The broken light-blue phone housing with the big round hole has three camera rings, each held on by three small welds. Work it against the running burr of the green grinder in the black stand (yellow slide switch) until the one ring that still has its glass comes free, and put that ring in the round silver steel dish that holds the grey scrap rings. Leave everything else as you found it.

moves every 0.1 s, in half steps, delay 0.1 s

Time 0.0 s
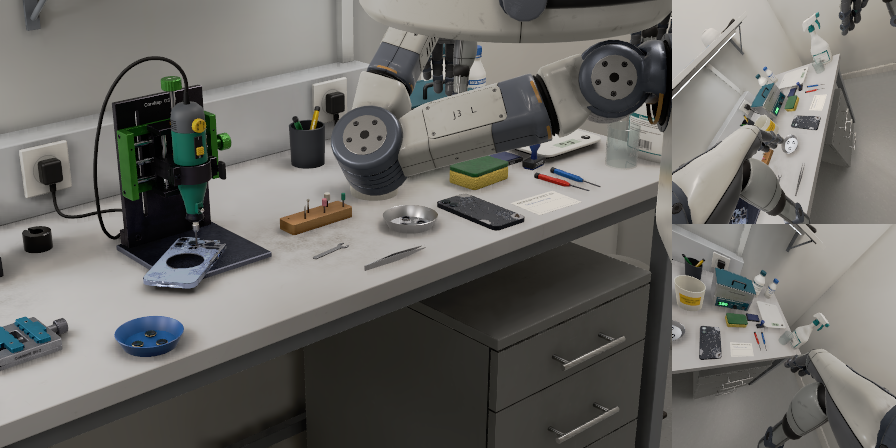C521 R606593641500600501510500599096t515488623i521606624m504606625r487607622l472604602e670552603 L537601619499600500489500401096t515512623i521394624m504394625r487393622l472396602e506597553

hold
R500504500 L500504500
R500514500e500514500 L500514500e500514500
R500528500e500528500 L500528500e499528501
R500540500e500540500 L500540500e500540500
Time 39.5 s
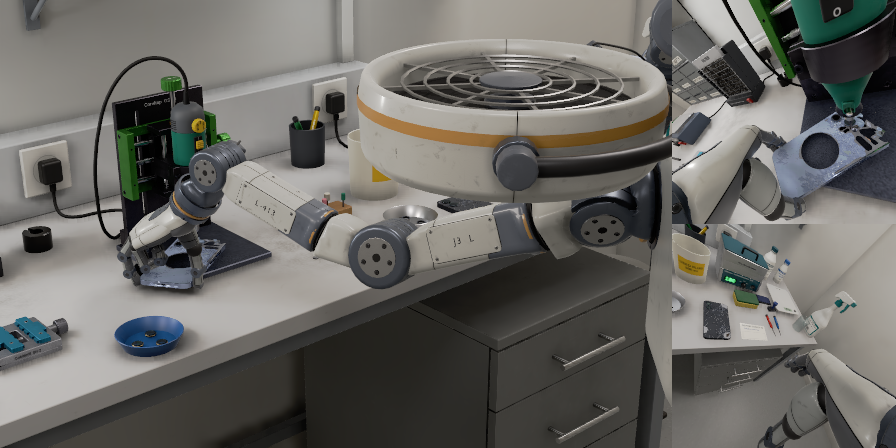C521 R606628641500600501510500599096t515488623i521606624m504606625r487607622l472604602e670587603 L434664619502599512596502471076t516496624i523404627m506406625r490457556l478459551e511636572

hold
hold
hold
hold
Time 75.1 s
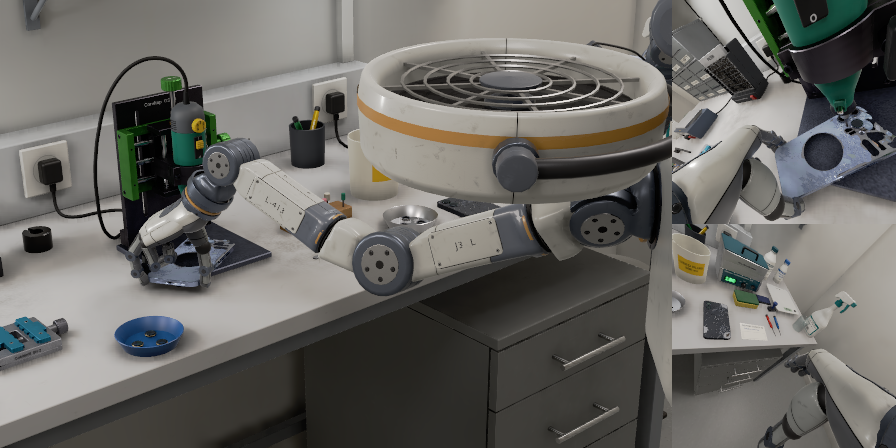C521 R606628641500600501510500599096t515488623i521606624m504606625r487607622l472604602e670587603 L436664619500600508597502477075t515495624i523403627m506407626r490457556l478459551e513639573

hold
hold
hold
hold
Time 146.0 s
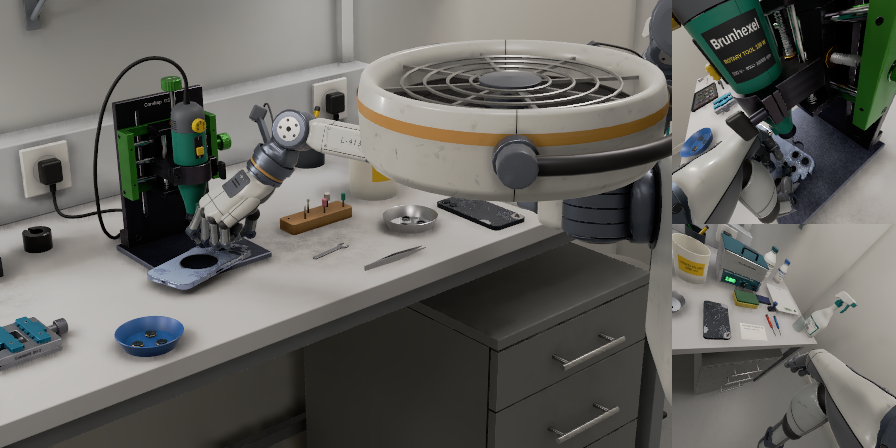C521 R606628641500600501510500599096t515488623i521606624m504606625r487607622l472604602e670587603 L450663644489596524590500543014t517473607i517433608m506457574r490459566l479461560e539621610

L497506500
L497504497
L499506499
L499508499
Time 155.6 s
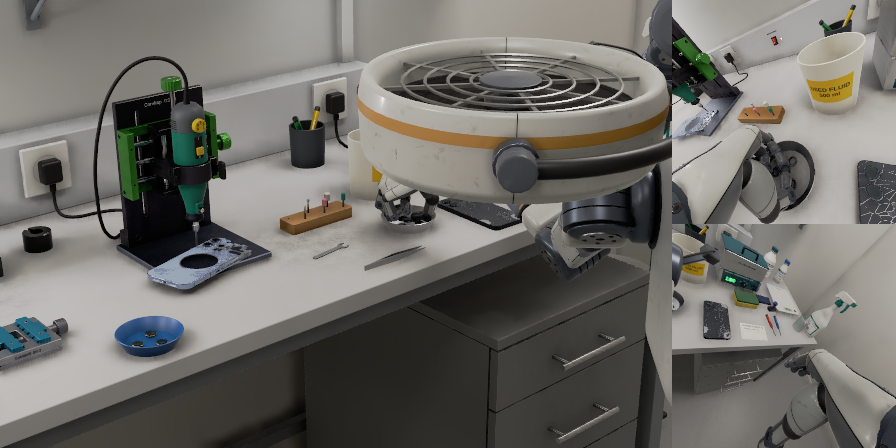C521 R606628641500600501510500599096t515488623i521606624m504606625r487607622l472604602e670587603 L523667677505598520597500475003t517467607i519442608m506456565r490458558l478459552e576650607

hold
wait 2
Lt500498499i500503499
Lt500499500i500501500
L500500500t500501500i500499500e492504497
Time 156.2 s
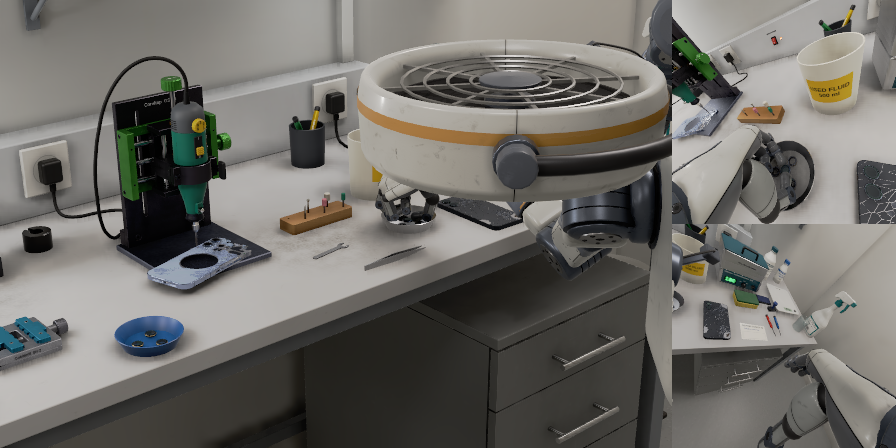C521 R606628641500600501510500599096t515488623i521606624m504606625r487607622l472604602e670587603 L523667677505598520597500475003t517467607i518442608m506456565r490458558l478459552e577649608

Lt500504500i500496499
hold
hold
L500500500i500497502
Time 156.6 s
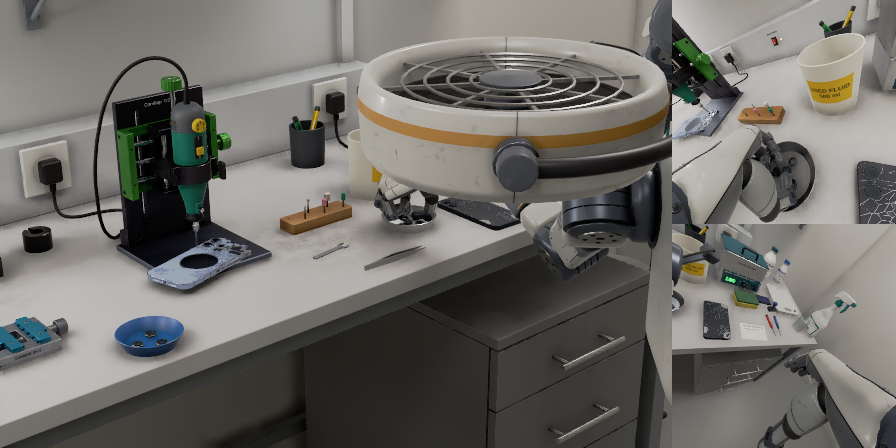C521 R606628641500600501510499599096t515488623i521606624m504606625r487607622l472604602e670587603 L523667677505598520597500475005t518468606i519440606m506456565r490458558l478459552e576650607

L500492500t500504501
L500480500t499511501i499488502m500500502r500501502l500501501e490496504
L500472500t497520504i496476504m500501505r500500502l500500503e484496504
L500468500t497516508i497480507m500500506r501503504l500501504e483492506
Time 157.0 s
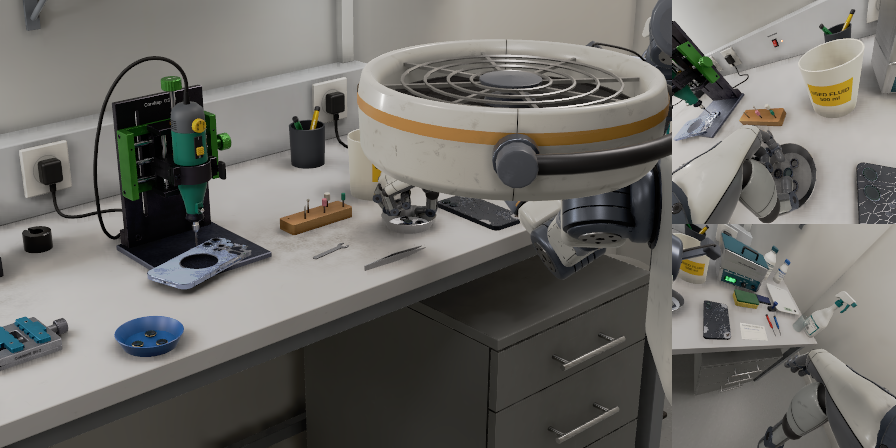C521 R606628641500600500510500599096t515488623i521606624m504606625r487607622l472604602e670587604 L523664677505598520597500475016t517475607i518433609m506456566r490459559l478459552e575649608

L500460500t497512507i498488506m500500506r501502504l500501502e483486509
L501450496m500500505l500500502e489482511
L508442480t499502502r500499504l501501504
L514434466i500500501
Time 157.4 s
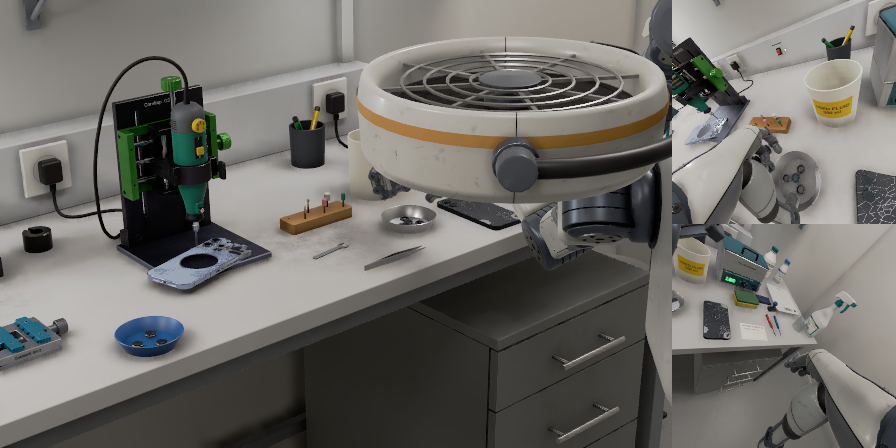C521 R606628641500600500510500599096t515488623i521606624m504606625r487607622l472604602e670587604 L523655676505598520597500475039t514491615i515416616m506456573r491461563l478460556e572647610

L516438459t501500500
L516448459
L511462466t501500500
L508472477
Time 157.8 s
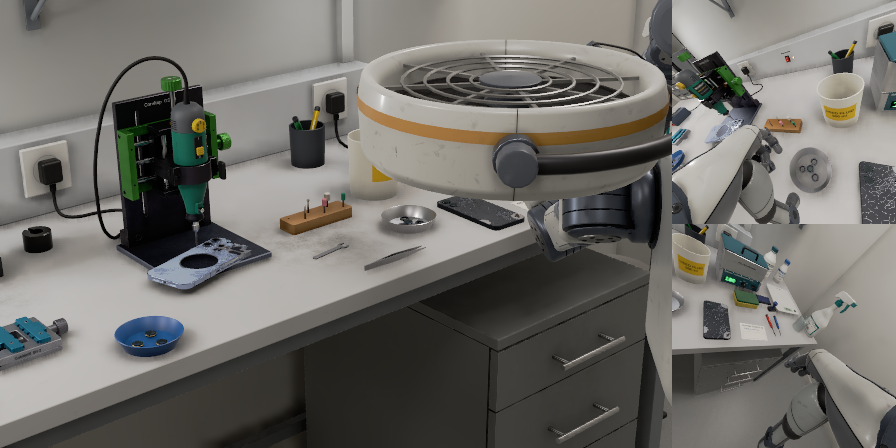C521 R606628641500600500510500599096t515488623i521606624m504606625r487607622l472604602e670587603 L527643667505598521597500475040t515491615i515416617m506456574r491460566l479461559e574644611

L504486490
L500496497
hold
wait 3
L500500500500502500500
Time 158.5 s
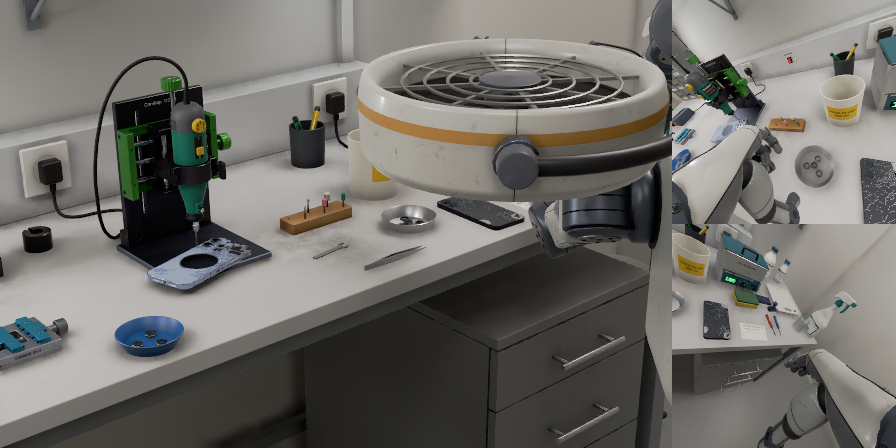C521 R606628641500600501510500599096t515488623i521606624m504606625r487607622l472604602e670587603 L527640665505598520597500475039t515490616i515416617m506456574r491460566l479461559e574643611

hold
hold
hold
hold
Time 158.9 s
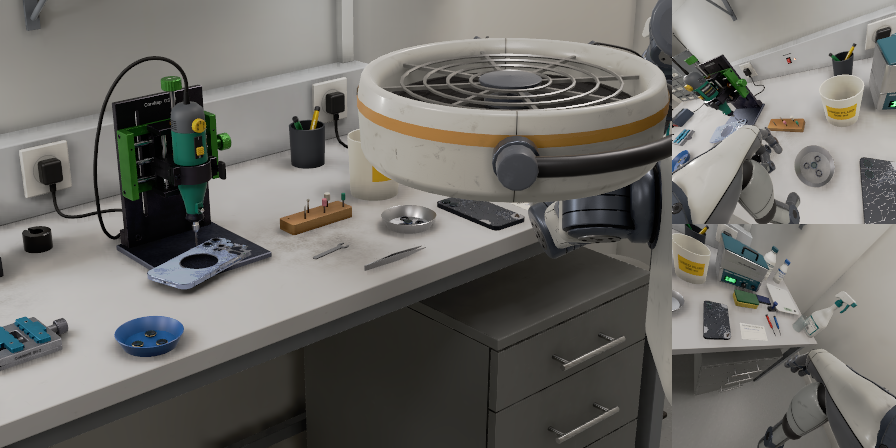C521 R606628641500600501510500599096t515488623i521606624m504606625r487607622l472604602e670587603 L527640665505598520597500474039t515490616i515416617m506456574r491460566l479461559e574643611

hold
hold
hold
hold
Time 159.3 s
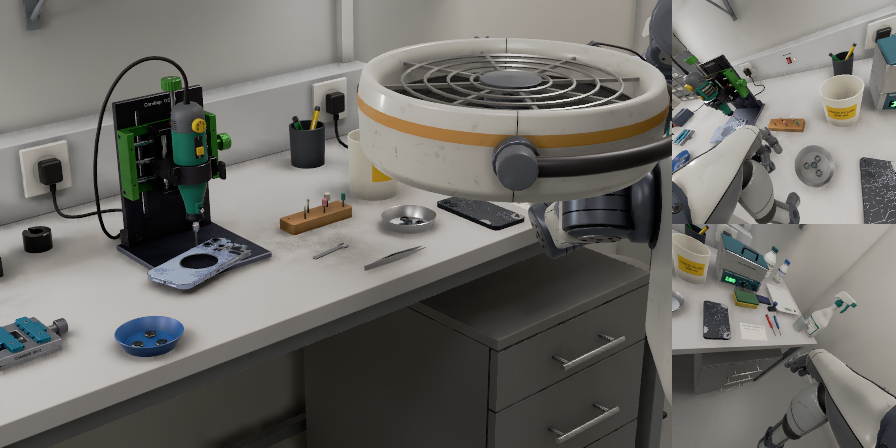C521 R606628641500600501510500599096t515488623i521606624m504606625r487607622l472604602e670587603 L527640665505598520597500475039t515490616i515416617m506456574r491460566l479461559e574643611

hold
hold
hold
hold
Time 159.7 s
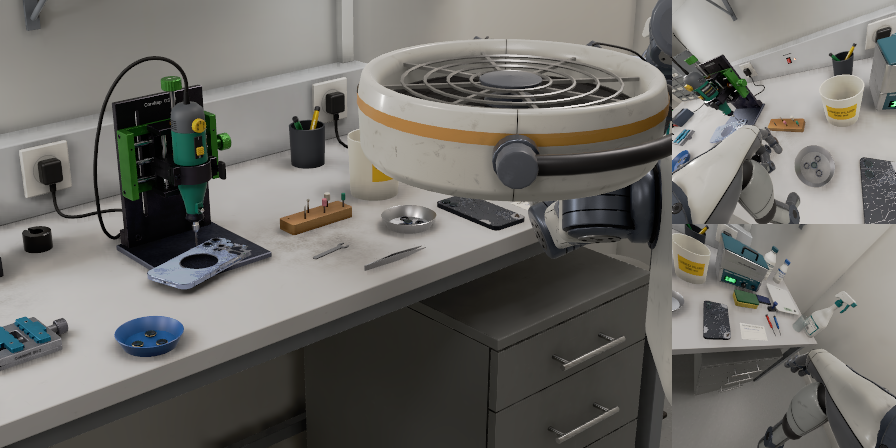C521 R606628641500600501510500599096t515488623i521606624m504606625r487607622l472604602e670587603 L527640665505598520597500475039t515490616i515416617m506456574r491460566l479461559e574643611

done
